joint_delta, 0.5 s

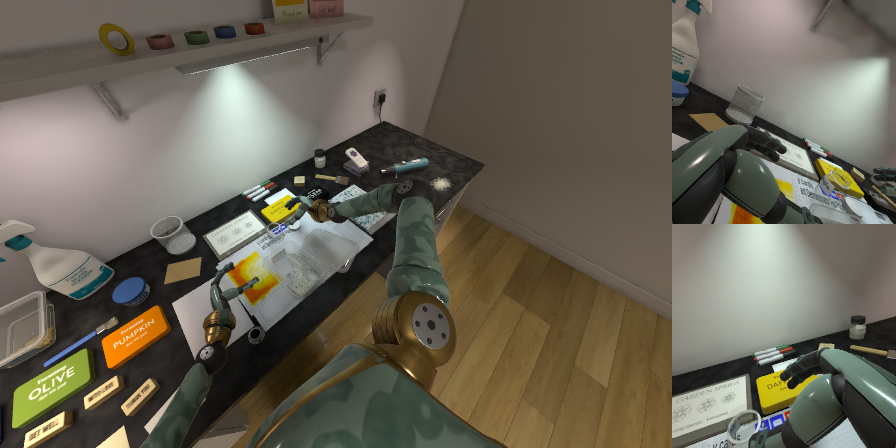R joints 109 69 31 88 -35 16 28, 507 -360 866, 59 54 -60, 68 -74 0, 62, tips 13 2 104, 18 77 105, 3 77 105. L joints 46 8 100 71 -41 20 -5, 469 -145 848, 14 -96 -23, -99 -15 1, 74, tips 13 4 105, 18 -83 105, 3 -82 105. Torso joints 650. Camera 103 -68 1387, 38 -52 -77, -80 -60 0

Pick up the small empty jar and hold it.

R487505516497486497510501t500500500i500501500 L480480529466473480493500t500500500i500500500m500500500
